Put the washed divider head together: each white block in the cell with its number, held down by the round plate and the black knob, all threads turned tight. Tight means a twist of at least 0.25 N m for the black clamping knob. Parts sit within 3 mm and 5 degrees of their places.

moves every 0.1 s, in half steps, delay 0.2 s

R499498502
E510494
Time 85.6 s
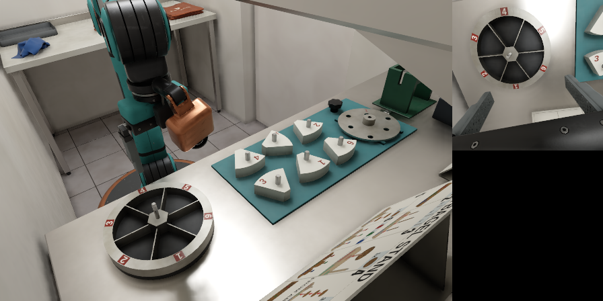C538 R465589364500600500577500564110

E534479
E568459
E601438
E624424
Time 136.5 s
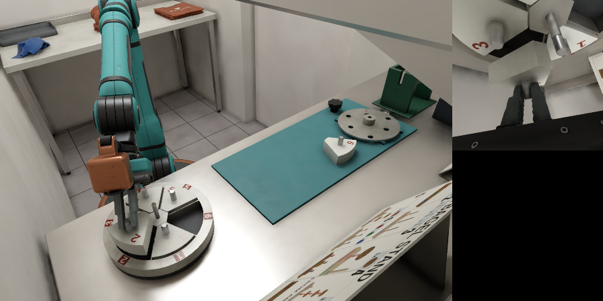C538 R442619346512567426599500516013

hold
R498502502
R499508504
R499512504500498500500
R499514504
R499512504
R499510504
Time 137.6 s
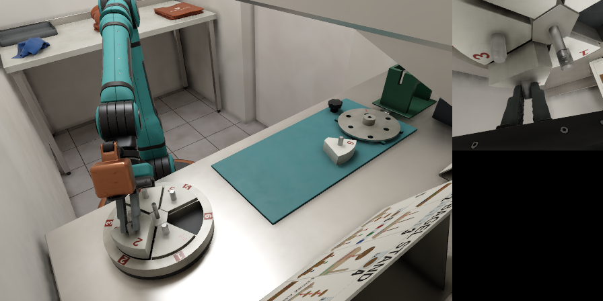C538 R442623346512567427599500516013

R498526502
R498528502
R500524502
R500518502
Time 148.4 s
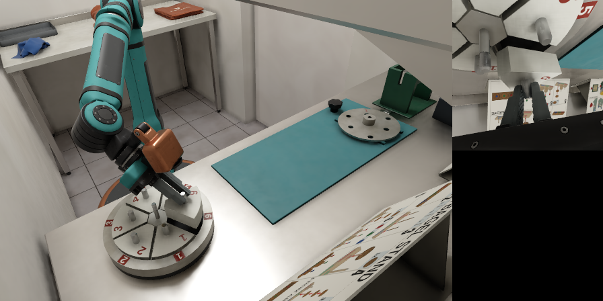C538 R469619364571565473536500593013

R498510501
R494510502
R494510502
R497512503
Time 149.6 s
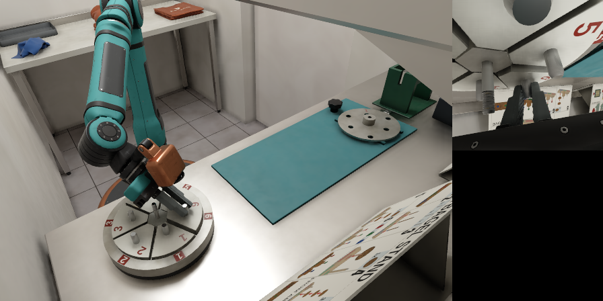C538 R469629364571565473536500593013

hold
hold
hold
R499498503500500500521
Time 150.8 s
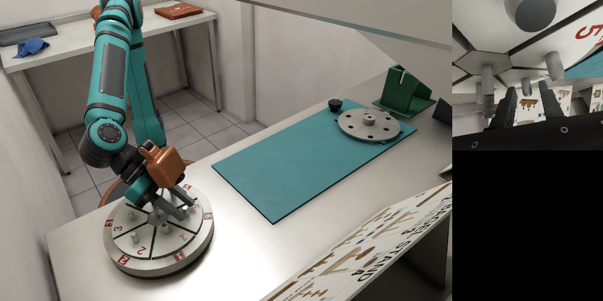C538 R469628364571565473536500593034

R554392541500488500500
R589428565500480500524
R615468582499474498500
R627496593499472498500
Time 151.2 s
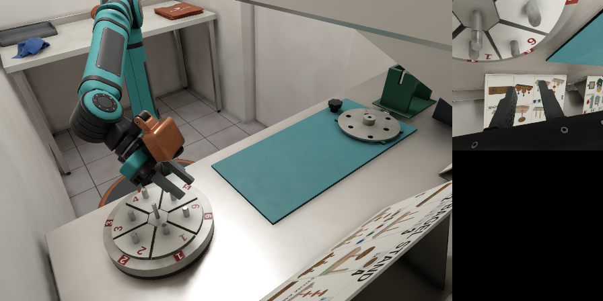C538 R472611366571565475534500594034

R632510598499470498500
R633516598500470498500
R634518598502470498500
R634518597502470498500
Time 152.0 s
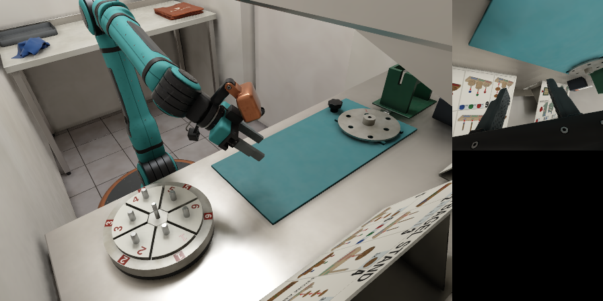C538 R515611396576565498503500600058

R634516599500470498500
R634516597502470498500
R633516597502470498500
R634518597502470498500
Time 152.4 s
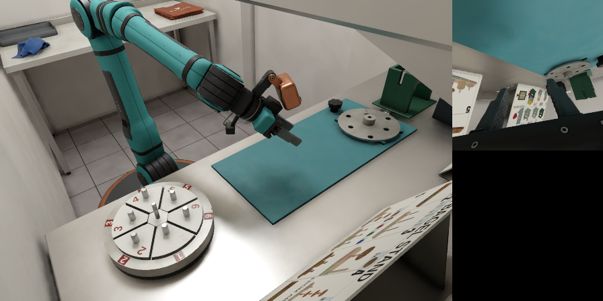C538 R537614412575566511485501599058

R633518597500468498500
R632518598501468498500
R634516597501468498500
R631516595501470496500
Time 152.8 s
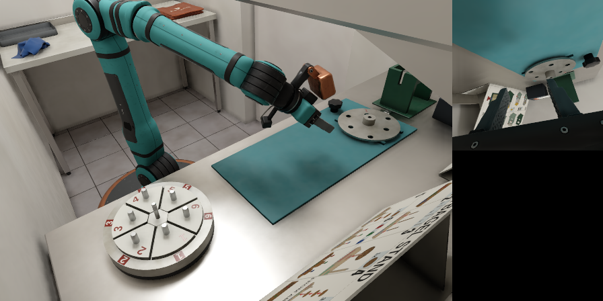C538 R560617428572566524468500595058

R626516592502472496500
R606514579501476498500
R583510561501480498500
R553504540
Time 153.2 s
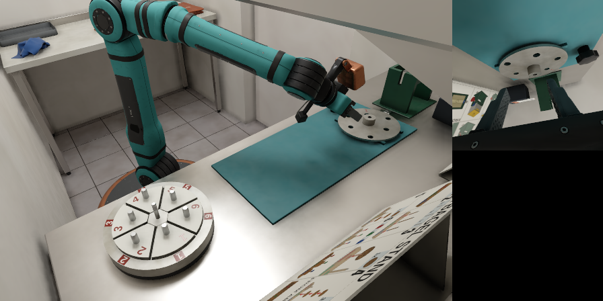C538 R582620444567565536452500588058

hold
R509498508
hold
hold
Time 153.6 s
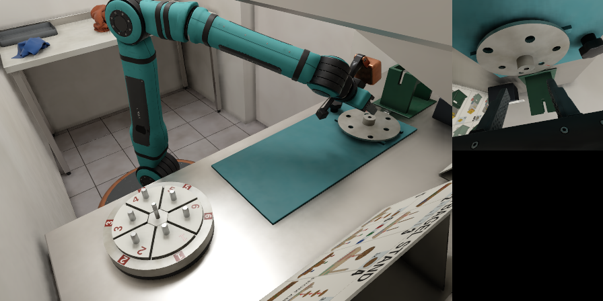C538 R594621452564565542445500584058

hold
R496498499
hold
hold
R494498498
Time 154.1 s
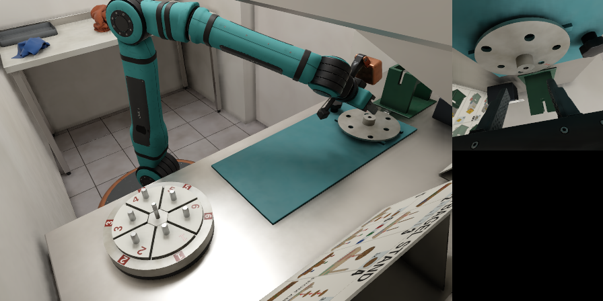C538 R594621452564565542445500584058

hold
R494496498
hold
hold
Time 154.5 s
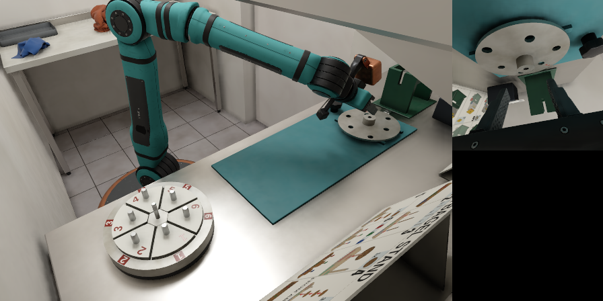C538 R593622452564565542445500584058

hold
R508512505
R517526514
R529542521
R532548524
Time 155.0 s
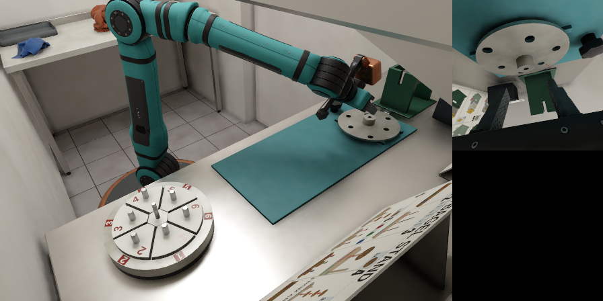C538 R593622452564564542445500584058

R532548521
R528542519
R521536516500498500500
R516530513
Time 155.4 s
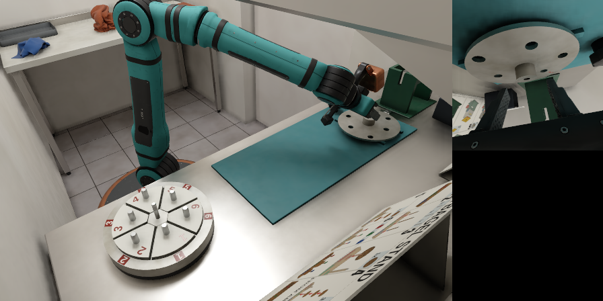C538 R599630455564565542445500584058

R509522508
R506514506501500498460
R501508503500500500460
R499502502500500500460
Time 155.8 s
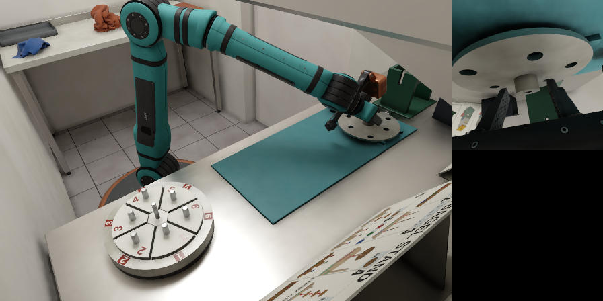C538 R603636458563565542444500583058

R497500501500500500490
R497498501500500500490
R497484501500502500490
R492466497
R481436489500508500500
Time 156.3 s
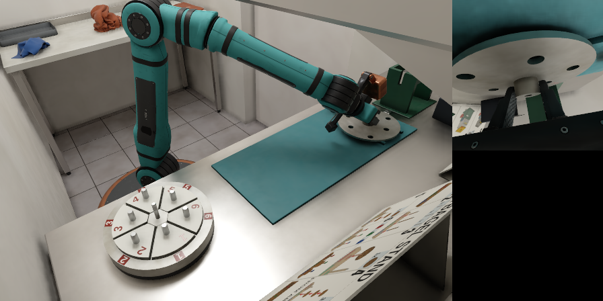C538 R603637458564564543444500583035

R460414476500516500500
R430406457501530498500
R404414439501542498500
R381434425501550498500
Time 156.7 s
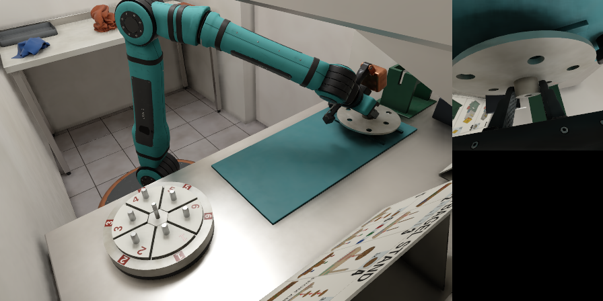C538 R600627456565565539449500586035

R370454419498556499500
R366472414498558499500
R365482414498560499500
R363490413500560500500
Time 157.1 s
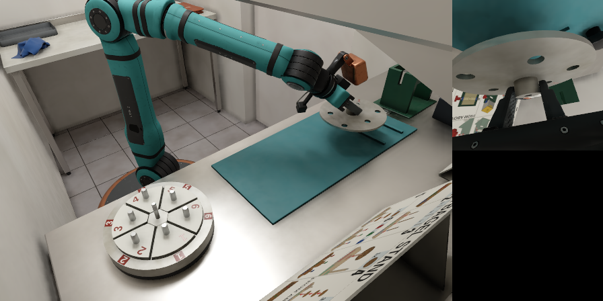C538 R581617443574564519476500597035

R361494414500560500500
R360494412500560500500
R361494414498562500500
R360494413498562500500
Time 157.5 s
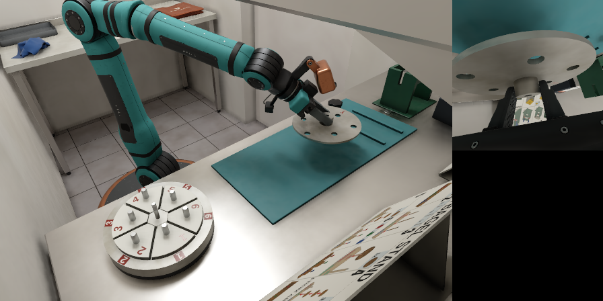C538 R558616429576565493510499599035

R360494414498562500500
R361494414500560500500
R360494413500560500500
R359494412498562501500
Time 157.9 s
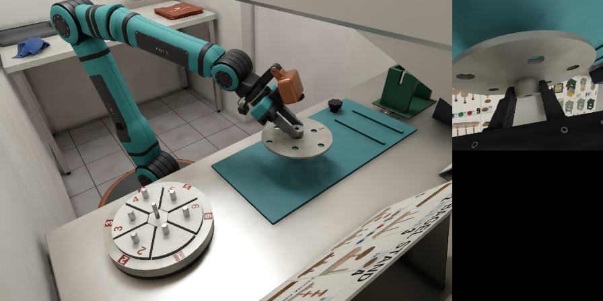C538 R535616414569565467544500590035

R359494413498562501500
R361494414498562501500
R359494416499562501500
R359494415499562501500
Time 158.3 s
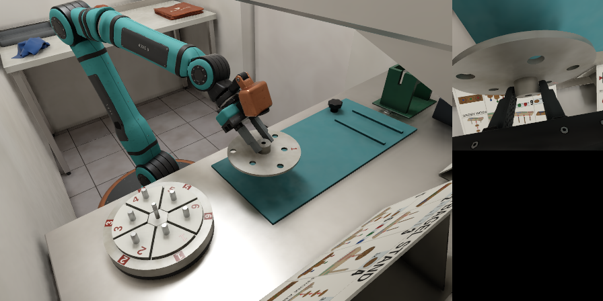C538 R512615400553565446572499570035

R359494415497562500500
R359494416497562501500
R358494416497560501500
R359494417499560502500
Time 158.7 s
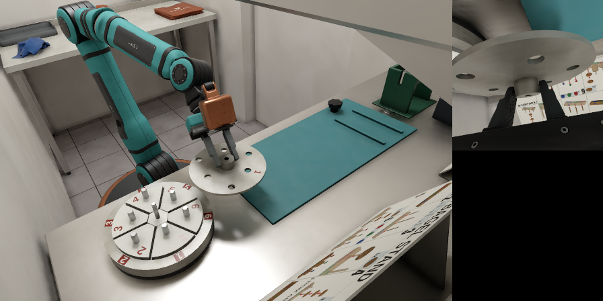C538 R489615385531565431591499541035

R360494417499560502500
R371494424500556502500
R387494434498550502500
R412494449498540502500
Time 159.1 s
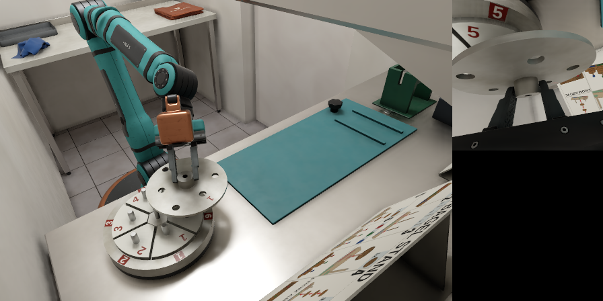C538 R466614371506565424600499508035

R435496464498530500500
R462496479
R483496492500508500500
R494496499
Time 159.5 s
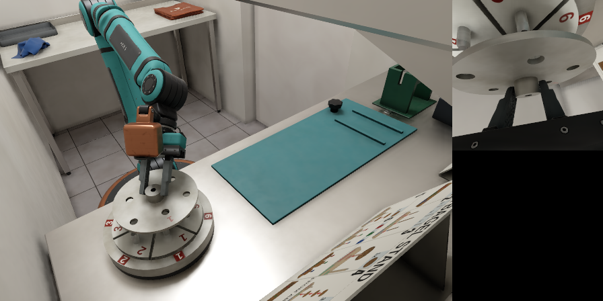C538 R451614362489565424599500485035

hold
hold
hold
hold
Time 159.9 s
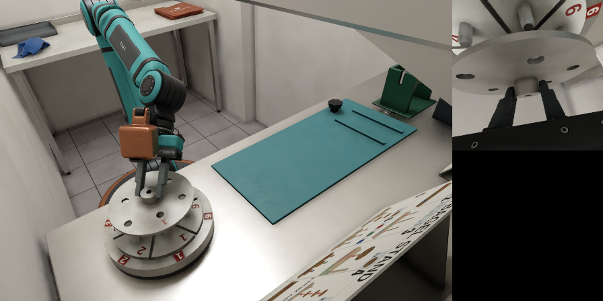C538 R450614362487565425599500483035

hold
R503496504
R503496506
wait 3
R496500503498500500500
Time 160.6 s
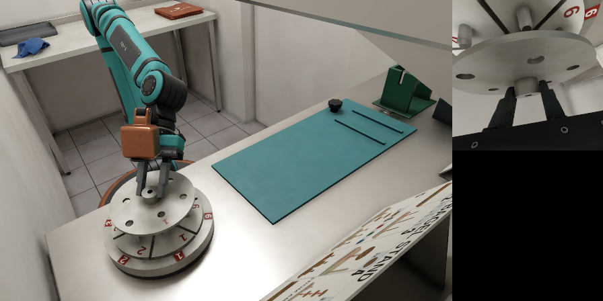C538 R451614362488565425599500483035

R496504503
R496508503
R498508502498498500500
R498510502
R499510504
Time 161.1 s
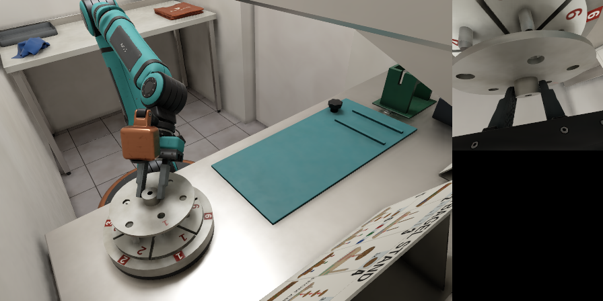C538 R450616362487564425599500483035

R499514504
R499516504
R498516502
R498514502
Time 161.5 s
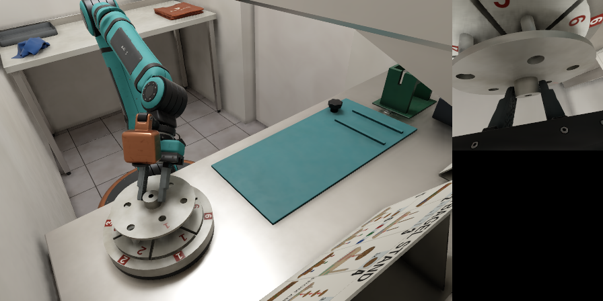C538 R450618362488564424599500484035

R498512502
R498512502
R498516502
R498520502
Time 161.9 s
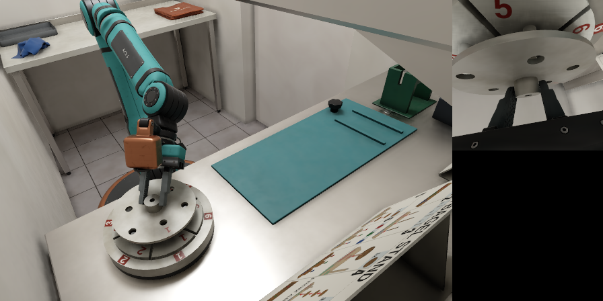C538 R450622362488564424599500484035

R500522502
R500522502
R500520502
R498516502
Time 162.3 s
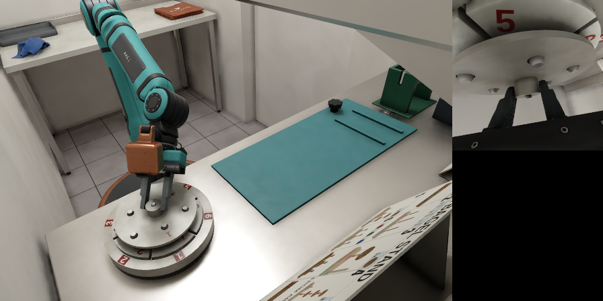C538 R450625362488564424599500484035

hold
hold
hold
R498498502500500500522
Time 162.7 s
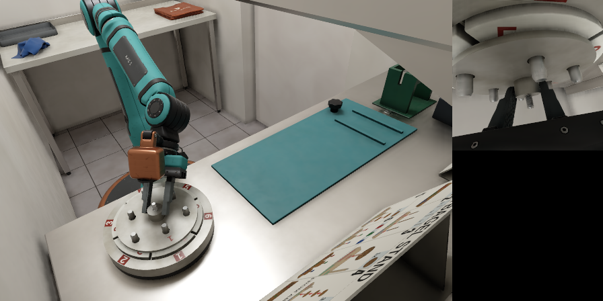C538 R450628362488564424599500484035

hold
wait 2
R500496502
R500476502
R503452508500498500500
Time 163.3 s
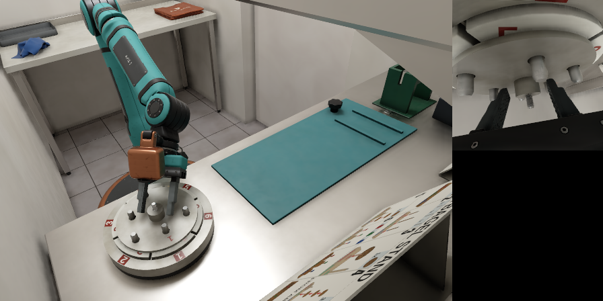C538 R450628362488564424599500484057

R514424526504490499500
R529408552508480499500
R549414584514466498500
R567438609516454500518
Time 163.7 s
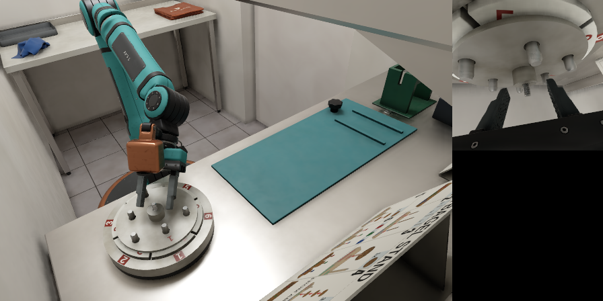C538 R451623363489565425599500486057

R580470625520446501500
R588492630522442502500
R592504630522440504500
R594510629521440506500
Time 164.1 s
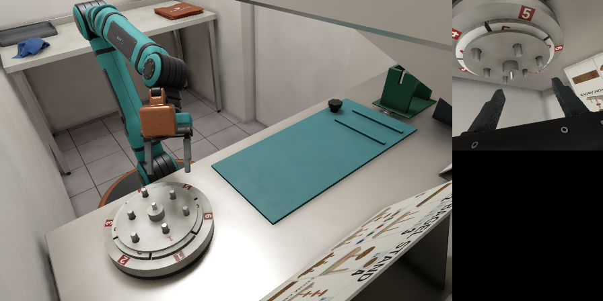C538 R461611379505571430600501508075

R598512626523440506500
R601514624523440508500
R606514621522438510500
R607516621521438512500
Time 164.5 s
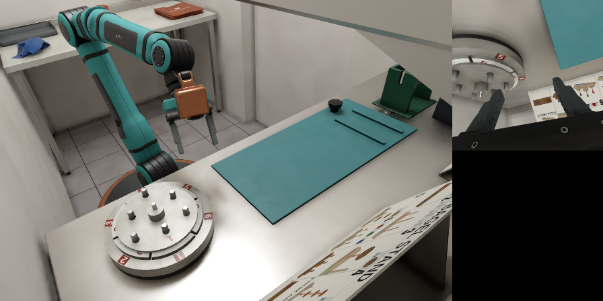C538 R476612400524579443591501541075

R610514620520438513500
R612514616519440515500
R615514614516440518500
R617516610513440518500
